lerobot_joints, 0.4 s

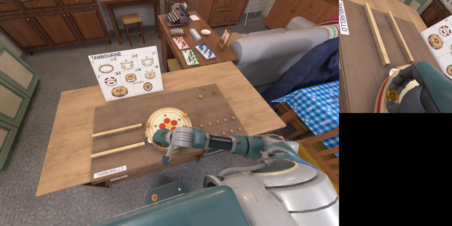R joints 16 48 -60 128 20 -58 28, 339 -39 77, -1 -1 -100, 73 69 -1, 17, tips 15 31 124, 24 64 126, 6 63 125, -10 41 57, -22 41 52. Torso joints 815. Base. Camera 120 -23 722, 52 -14 -84, -27 -96 0
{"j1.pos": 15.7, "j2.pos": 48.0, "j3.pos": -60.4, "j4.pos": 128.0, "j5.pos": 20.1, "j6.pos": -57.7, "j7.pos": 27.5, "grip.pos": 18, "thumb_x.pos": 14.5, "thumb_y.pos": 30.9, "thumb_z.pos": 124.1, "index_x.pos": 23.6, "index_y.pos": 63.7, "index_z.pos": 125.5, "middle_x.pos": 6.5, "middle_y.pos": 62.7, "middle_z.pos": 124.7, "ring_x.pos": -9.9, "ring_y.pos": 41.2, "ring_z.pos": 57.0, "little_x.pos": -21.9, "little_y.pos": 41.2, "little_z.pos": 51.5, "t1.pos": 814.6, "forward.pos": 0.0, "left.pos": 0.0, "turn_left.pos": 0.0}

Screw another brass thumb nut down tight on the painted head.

{"j1.pos": -0.4, "j2.pos": 24.2, "j3.pos": -52.4, "j4.pos": 127.4, "j5.pos": -20.0, "j6.pos": -93.6, "j7.pos": 65.1, "grip.pos": 2, "thumb_x.pos": 18.3, "thumb_y.pos": 45.8, "thumb_z.pos": 120.0, "index_x.pos": 21.8, "index_y.pos": 54.5, "index_z.pos": 122.9, "middle_x.pos": 5.5, "middle_y.pos": 56.7, "middle_z.pos": 123.0, "ring_x.pos": -9.9, "ring_y.pos": 43.7, "ring_z.pos": 55.4, "little_x.pos": -21.6, "little_y.pos": 41.3, "little_z.pos": 51.5, "t1.pos": 814.6, "forward.pos": 0.0, "left.pos": 0.1, "turn_left.pos": 0.0}
